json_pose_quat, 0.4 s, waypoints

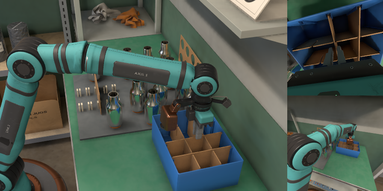R 790 -270 125, 0 0 -100, 2 -100 0, 14. Base. Camera 389 -1082 937, 20 78 -59, 97 -25 0
{"arm": {"position": [0.790, -0.270, 0.125], "rotation": [0.000, -1.000, -0.011, 0.002], "gripper": 0.014}, "base": [0.000, 0.000, 0.000]}

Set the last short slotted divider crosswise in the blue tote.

{"arm": {"position": [0.726, -0.146, 0.201], "rotation": [0.000, -0.981, -0.195, 0.002], "gripper": 0.020}}
